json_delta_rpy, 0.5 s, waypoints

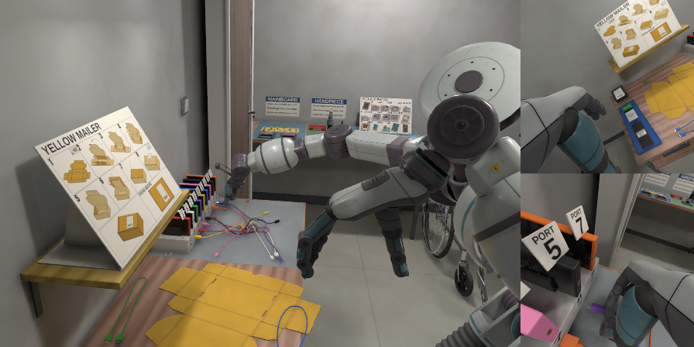R 855 -739 17, 30 17 -94, -5 -98 -20, 0, tips 25 48 134, 28 65 136, 9 54 90. L 458 449 479, 0 0 -100, -100 0 0, 119, tips 21 14 152, 30 -130 154, 6 -130 154. Base. Camera 566 998 825, 7 -94 -35, -100 -8 2

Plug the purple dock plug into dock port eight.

{"right": {"position": {"x": -34.0, "y": -12.8, "z": -0.6}, "rotation": {"roll": -2.6, "pitch": 4.0, "yaw": -6.0}, "thumb": {"thumb_x": 2.0, "thumb_y": 13.2, "thumb_z": -7.2}, "index": {"index_x": 3.0, "index_y": -13.1, "index_z": -8.1}, "middle": {"middle_x": 0.0, "middle_y": 0.0, "middle_z": -4.7}}, "left": {"position": {"x": -0.2, "y": -0.1, "z": 0.0}}, "base": {"forward": 0.1, "left": 0.0, "turn_left": 0.0}}
